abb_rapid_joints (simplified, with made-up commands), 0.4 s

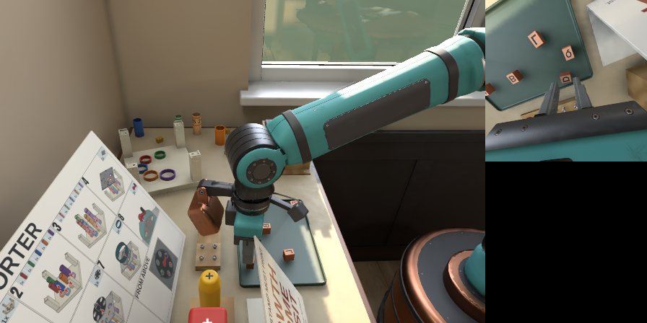R joints -10 19 93 0 69 21, 814 126 46, 0 0 -100, 19 98 0, 27. Camera 871 588 572, -7 -82 -56, -100 6 3
MoveAbsJ [-9.5,18.6,92.5,-0.1,68.7,20.6], v10, fine, tool0;
g_MoveTo 26.8;

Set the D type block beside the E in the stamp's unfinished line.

MoveAbsJ [-9.6,19.1,93.8,-0.1,67.0,20.7], v50, fine, tool0;
